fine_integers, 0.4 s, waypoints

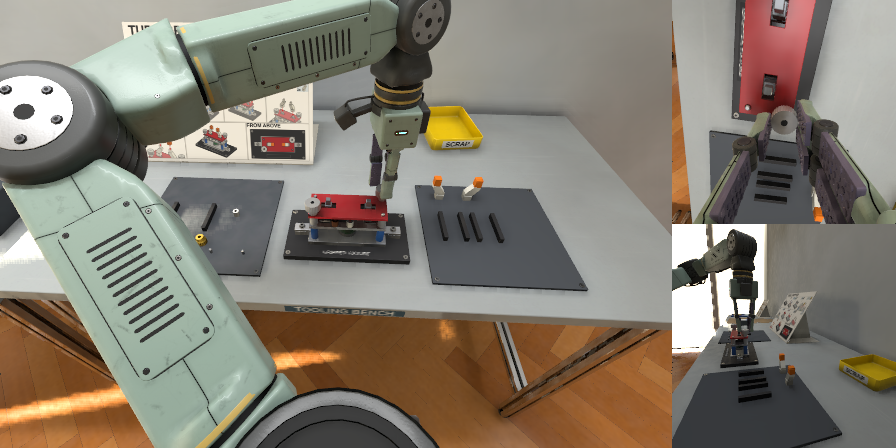R 653 -78 974, 0 0 -100, 99 12 0, 24. Base. Camera 236 1 1320, 68 1 -73, 1 -100 0
65294,-7804,97442,20826,23474,-7,2400,0,0,0

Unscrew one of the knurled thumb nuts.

65249,-7773,97442,24328,19835,-9,3900,5,4,0
